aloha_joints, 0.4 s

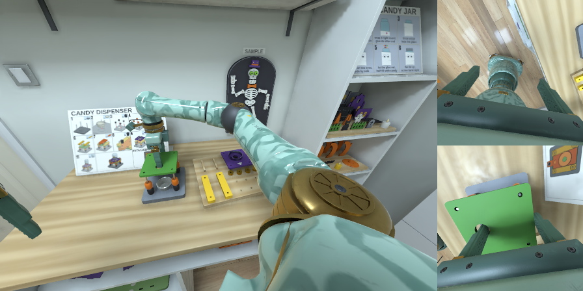R joints 105 50 -89 75 131 -115 21, 583 -368 129, 0 2 -100, 66 -75 -2, 84. L joints 140 15 -100 98 161 -105 111, 412 18 285, 0 0 -100, 0 -100 0, 110. Torso joints 261. Base. Head -60 32. Camera 144 -77 478, 43 -73 -53, -86 -51 0
[2.452, 0.264, -1.748, 1.707, 2.809, -1.833, 1.941, 1.00, 1.830, 0.879, -1.557, 1.302, 2.282, -2.011, 0.367, 0.76, 0.261, 0.000, 0.000, 0.000, -1.039, 0.555]

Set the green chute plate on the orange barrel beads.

[2.452, 0.264, -1.748, 1.707, 2.809, -1.833, 1.941, 1.00, 1.759, 0.885, -1.546, 1.311, 2.210, -1.933, 0.328, 0.69, 0.261, 0.000, 0.000, 0.000, -1.039, 0.555]
